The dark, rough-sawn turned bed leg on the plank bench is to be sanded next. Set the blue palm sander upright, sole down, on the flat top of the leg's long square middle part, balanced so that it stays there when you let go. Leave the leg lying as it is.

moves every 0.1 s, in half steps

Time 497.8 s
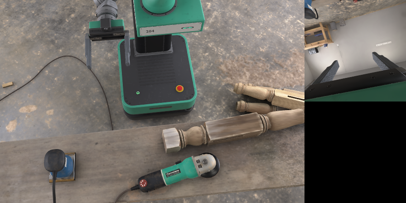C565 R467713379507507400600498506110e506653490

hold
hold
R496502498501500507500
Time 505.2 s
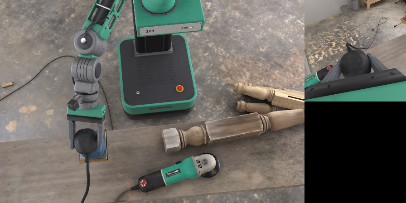C565 R449753324491570429401500512077e489670451

R615490523
R615490523500496500500
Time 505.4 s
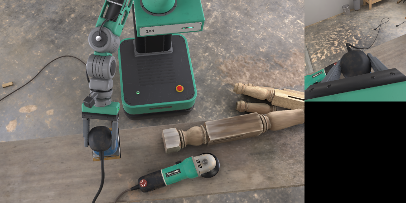C565 R461753326492570429401500511077e494667454

R615490523500496500500
R615492523499496498500
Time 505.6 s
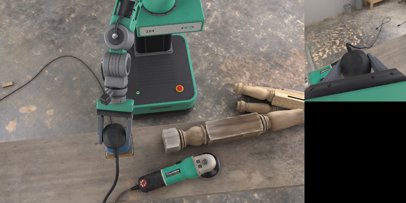C565 R472753328492570429401499511077e499664457

R615492523499496498500
R615492523499494498500
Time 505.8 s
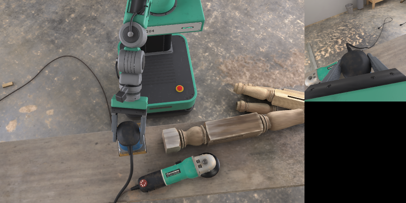C565 R484753330493570429400499510077e504662460

R615492523
R615492523499496498500
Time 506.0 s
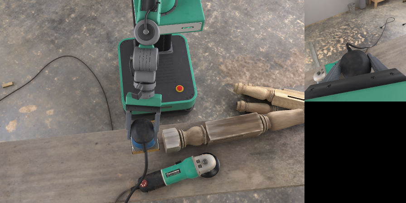C565 R495753332494570429400500508077e507661462

R615490523499496498500
R615490523499496498500
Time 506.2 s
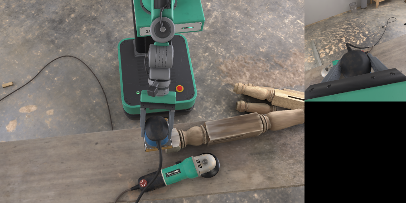C565 R507753334494570429400500507077e510660464

R613492523499496498500
R613492523499494498500
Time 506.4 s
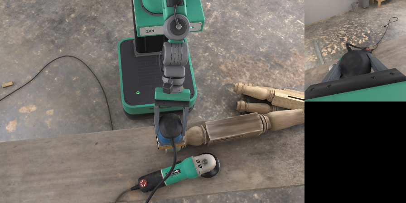C565 R519753336495570428400500507077e514660466

R615492523
R614492525499496498500
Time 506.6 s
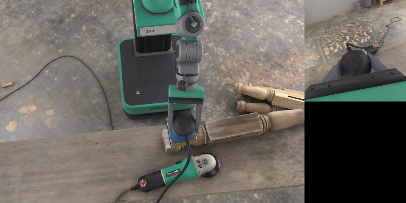C565 R530753338496570428400500505077e517660466

R615492523499496498500
R614496525
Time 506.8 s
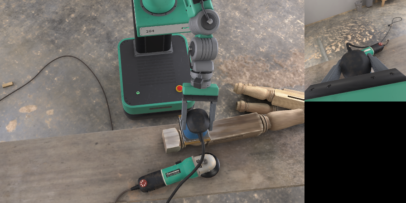C565 R542753340497570428400500504077e520660466

R613496523499496498500
R611502524
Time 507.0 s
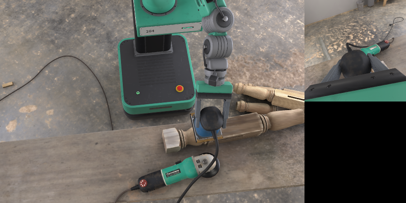C565 R554753342497570428400500504077e524661465

R603508523500496497500
R589512519
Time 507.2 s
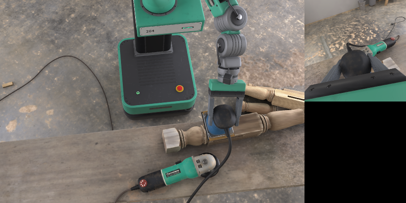C565 R565755344498570428400500503077e528663464

R572514517
R559516517
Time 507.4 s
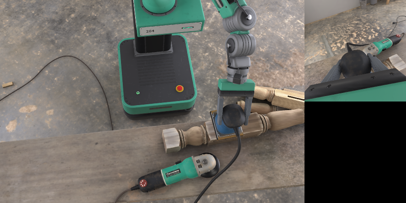C565 R572757345498570429400500503077e532665463

R547514514
R530508509
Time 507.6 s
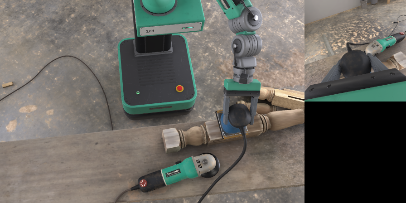C565 R577759347498570429400500503077e535666462

R515500506
Re499508506
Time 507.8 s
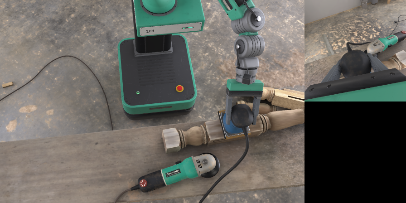C565 R579760347498570429400500503077e536667461

hold
hold
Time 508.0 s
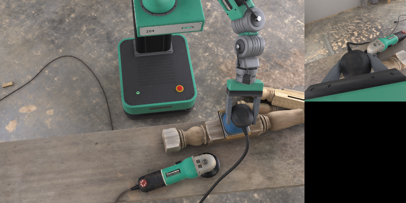C565 R579760347498570429400500503077e536667461

R500492503
hold
